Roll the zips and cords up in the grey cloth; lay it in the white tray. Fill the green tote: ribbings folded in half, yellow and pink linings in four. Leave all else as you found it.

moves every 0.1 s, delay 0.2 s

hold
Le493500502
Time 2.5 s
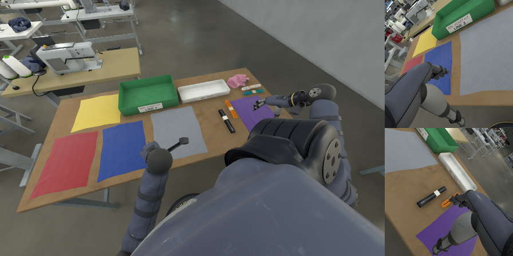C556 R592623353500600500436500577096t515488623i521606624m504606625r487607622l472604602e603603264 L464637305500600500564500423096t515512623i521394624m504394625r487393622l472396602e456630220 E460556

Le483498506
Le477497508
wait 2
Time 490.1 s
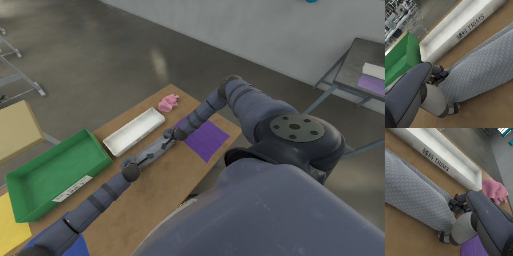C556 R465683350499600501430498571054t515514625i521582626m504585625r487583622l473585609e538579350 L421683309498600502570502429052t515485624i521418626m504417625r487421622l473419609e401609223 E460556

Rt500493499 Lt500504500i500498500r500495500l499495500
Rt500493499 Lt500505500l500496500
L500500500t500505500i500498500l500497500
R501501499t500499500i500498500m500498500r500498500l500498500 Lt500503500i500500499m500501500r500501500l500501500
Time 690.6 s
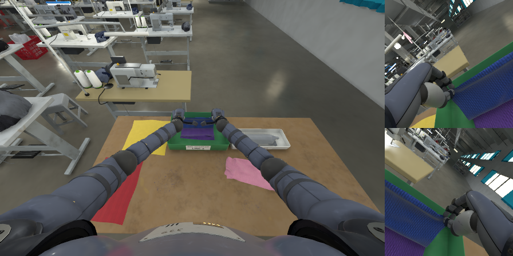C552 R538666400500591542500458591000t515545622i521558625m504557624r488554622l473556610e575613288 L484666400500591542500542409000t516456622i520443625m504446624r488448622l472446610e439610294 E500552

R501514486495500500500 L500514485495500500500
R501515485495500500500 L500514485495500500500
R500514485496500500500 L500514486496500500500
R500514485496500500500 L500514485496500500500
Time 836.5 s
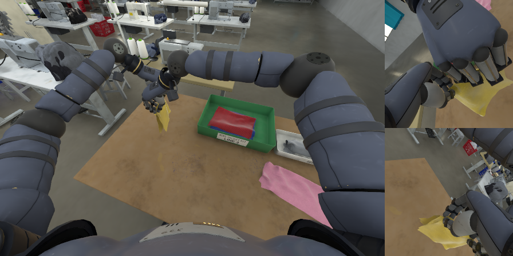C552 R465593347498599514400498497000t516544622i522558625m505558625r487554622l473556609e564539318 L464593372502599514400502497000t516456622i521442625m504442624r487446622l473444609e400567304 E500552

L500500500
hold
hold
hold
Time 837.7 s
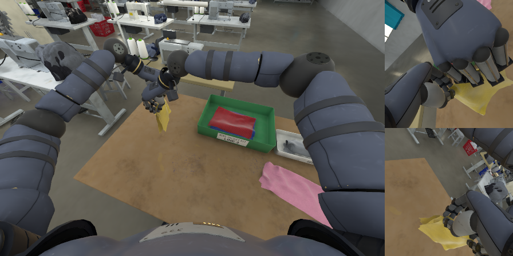C552 R465593347498599514400498497000t516544622i522558625m505558625r487554622l473556609e564539318 L464593372502599514400502497000t516456622i521442625m504442624r487446622l473444609e400567304 E500552

B500500499
B500500490
B500500475
R502500500 L502500500 B500500457
R504500501 B500500444
L504499500 B500500435
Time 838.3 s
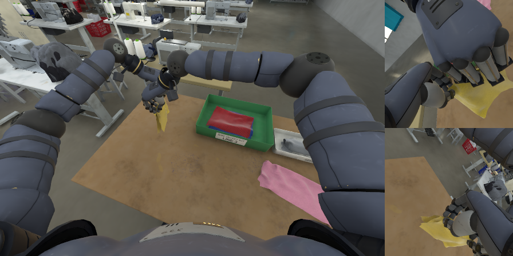C552 R465593347498599514400499497000t516544622i522558625m505558625r487554622l473556609e567539317 L464593373502599514400503497000t516456622i521442625m504442624r487446622l473444609e402567306 E500552

R502499500 L503499500 B500500431
B500500431
B500500437
B500500447
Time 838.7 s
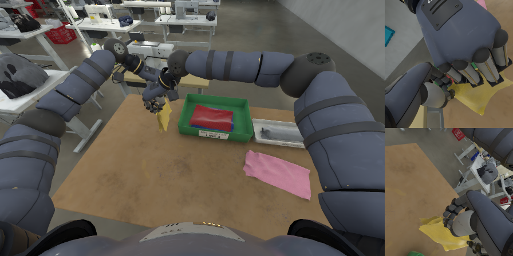C552 R465593347498599514400498497000t516544622i522558625m505558625r487554622l473556609e567539316 L465593373502599514400502497000t516456622i521442625m504442624r487446622l473444609e402567307 E500552

B500500461
L498500499 B500500476
R498500499 L497500499
R497500499 L496500499
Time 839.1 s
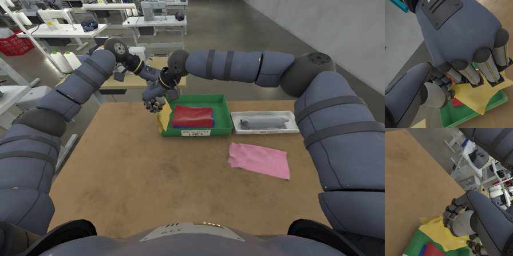C552 R465592347498599514400498497000t516544622i522558625m505558625r487554622l473556609e564539318 L464593372501599514400502497000t516456622i521442625m504442624r487446622l473444609e399567304 E500552

hold
hold
hold
hold
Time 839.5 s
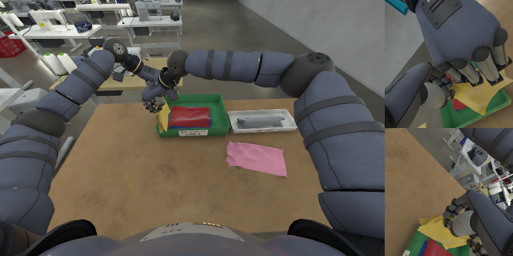C552 R465593347498599514400498497000t516544622i522558625m505558625r487554622l473556609e565539318 L464593372502599514400502497000t516456622i521442625m504442624r487446622l473444609e400567304 E500552

hold
hold
hold
hold
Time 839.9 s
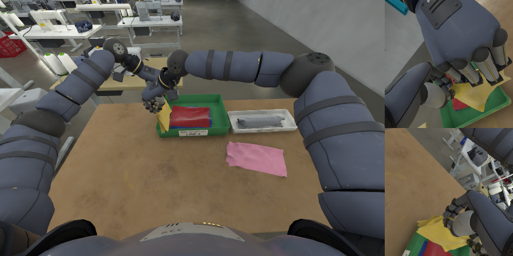C552 R465593347498599514400498497000t516544622i522558625m505558625r487554622l473556609e565539318 L464593372502599514400502497000t516456622i521442625m504442624r487446622l473444609e399567304 E500552

hold
hold
hold
hold
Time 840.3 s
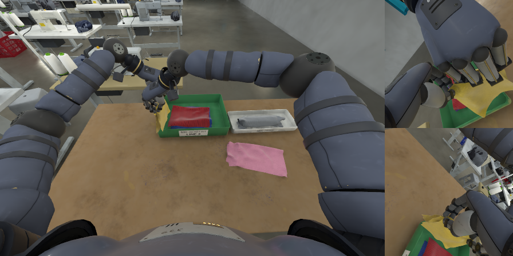C552 R465593347498599514400498497000t516544622i522558625m505558625r487554622l473556609e564539318 L464593372502599514400502497000t516456622i521442625m504442624r487446622l473444609e399567304 E500552

hold
hold
hold
hold
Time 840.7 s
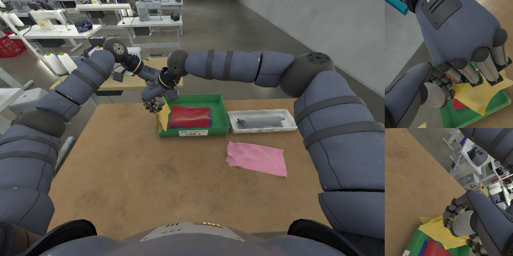C552 R465593347498599514400498497000t516544622i522558625m505558625r487554622l473556609e565539318 L464593372502599514400502497000t516456622i521442625m504442624r487446622l473444609e399567304 E500552

hold
hold
hold
hold
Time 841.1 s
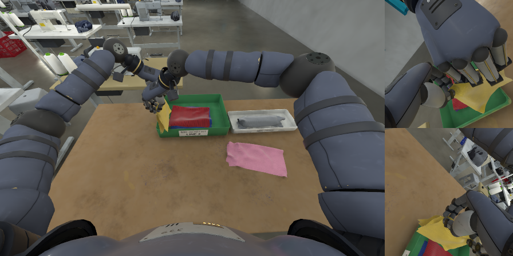C552 R465593347498599514400498497000t516544622i522558625m505558625r487554622l473556609e565539318 L464593372502599514400502497000t516456622i521442625m504442624r487446622l473444609e400567304 E500552

hold
hold
hold
hold
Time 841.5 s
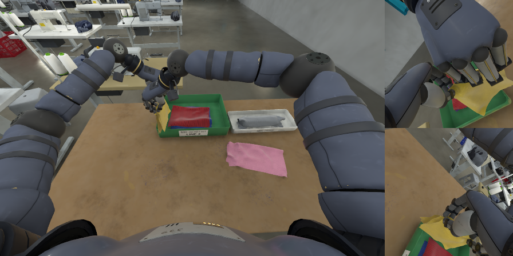C552 R465593347498599514400498497000t516544622i522558625m505558625r487554622l473556609e565539318 L464593372502599514400502497000t516456622i521442625m504442624r487446622l473444609e399567304 E500552

R501500502 L500500502
R501500505501500500500 L501500505501499500500
R501500509502499500500 L501500509502499500500
R501500511503499500500 L501500511503499500500
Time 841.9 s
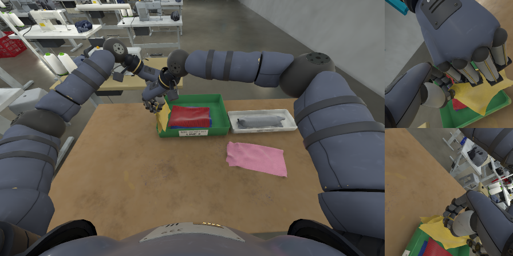C552 R465593348498599514400498497000t516544622i522558625m505558625r487554622l473556609e565539318 L464593373502599514400502497000t516456622i521442625m504442624r487446622l473444609e400567305 E500552

R502500514503499500500 L500499513503499500500
R502500516504499501500 L501499516504499500500
R503500519506499501500 L502500519506499501500
R504500521507499500500 L503500521507498501500
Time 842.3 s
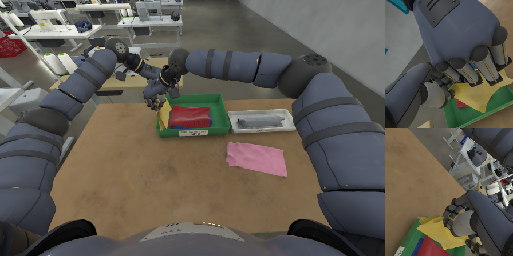C552 R466593353497598518400498495000t516544622i522558625m505558625r487554622l473556609e564541318 L464593378502598518400502496000t516456622i521442625m504442624r487446622l473444609e403566306 E500552

R504501522507499500500 L503500522507499501500
R504502522508500501500e500500500 L503502522508499500500
R505506522508500501500 L504506521508500500500
R506509520508500500500 L505510520508500501500
